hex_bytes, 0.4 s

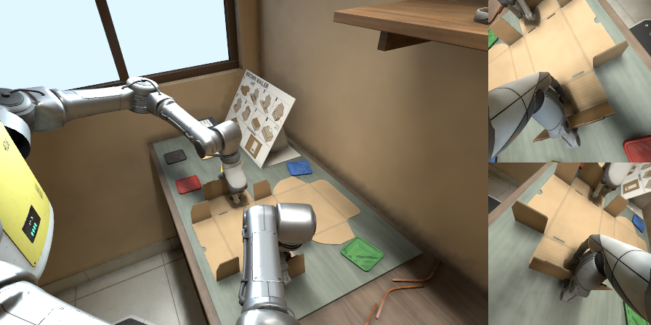R 52 665 433, 8 95 -31, -24 32 92, 20, tips 16 27 122, 17 80 124, 6 47 81, -11 43 72. L -99 659 757, -29 86 42, -49 -52 70, 33, tips 14 -15 122, 17 -80 123, 7 -47 80, -11 -43 71. Base. Camera 690, -3 58 82, 100 6 0

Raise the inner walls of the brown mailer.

7FF81680D7AF7F87EBCDC7DE7978108197A37F88007F77D88008007D88367806BF8E57F87F7EE98067CE7F7800800800800800800800800800800800800
